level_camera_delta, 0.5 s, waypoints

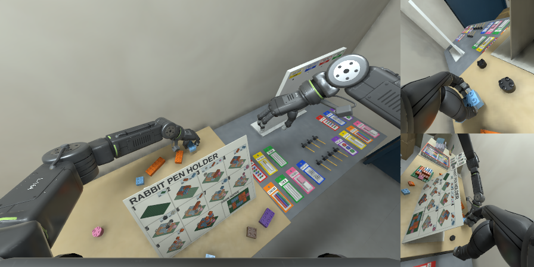R 221 371 319, 0 100 0, -100 0 7, 51, tips 13 8 105, 20 71 105, 6 71 105, -8 34 55, -18 33 50. L -43 639 427, 0 100 0, -88 0 -47, 27, tips 13 -21 104, 20 -60 105, 5 -60 105, -8 -34 51, -18 -34 46. Base. Head 0 52. Camera 703, 0 79 62, 100 0 0

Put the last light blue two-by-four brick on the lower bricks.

R500500499500500500501t500500500i501501500m500501500r500500500l501500499 L467382426499544499485t503476492i498512497m499511496r500500499l500500500 B500500499 E501501
